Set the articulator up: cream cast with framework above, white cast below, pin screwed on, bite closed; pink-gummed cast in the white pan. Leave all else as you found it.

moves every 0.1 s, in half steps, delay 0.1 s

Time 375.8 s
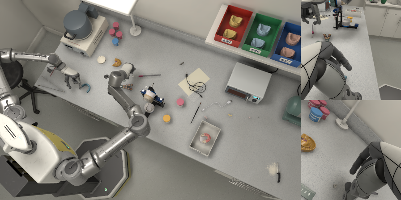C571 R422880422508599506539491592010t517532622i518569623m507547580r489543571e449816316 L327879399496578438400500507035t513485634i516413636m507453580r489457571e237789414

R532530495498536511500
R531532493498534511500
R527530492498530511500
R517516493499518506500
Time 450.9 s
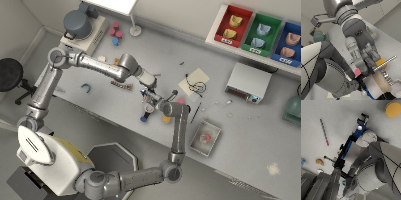C571 R456834369422505562504600497000t518541622i521560624m507549567r489547560e486842260 L461831376502600504416499555000t517461634i517439635m507453578r489457569e352774398

Rt510519491i501483490 L495498497498572502500t500495499i501506498m500500499r500500499
Rt510519491i501483490 L495498497500536502500t500501500i500499500m500500502r500500501
Rt510519491 L495498497500508502500r500500502
Rt510519491i502484490 L494498499500492500500t500501500i500499500r500500502
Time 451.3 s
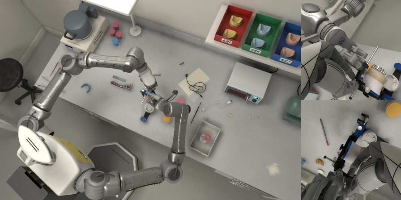C571 R456834369422505562504600497000t518541622i521560624m507549567r489547560e486842260 L461831376502600503446499584001t516462634i517438635m507453577r489457568e361785395

Rt510519491i502484491 L496498501500464500500i500499500e476482512
Rt510519491i503485492 L496498503500430498500t500502500i500498500
Rt510519491 L496498501500412498500i500497500e446436515
Rt510519491 L496498499497408496500
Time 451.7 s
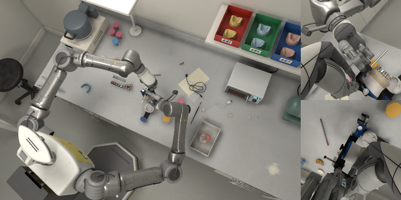C571 R456834369422505562504600497000t518541622i519560623m507549567r489547560e486842260 L461831376501600503421499561003t516464634i517436635m507453578r489457569e356780398

Rt510519491 L498496498497410494500t500499500i499499500
Rt510519491 L498498498499412494500t500501500m500500502r500500502
Rt510519491 L496498499499432496500t500497500i500503500
Rt510519491 L498498498499460496500t501496500i501505500e506480487
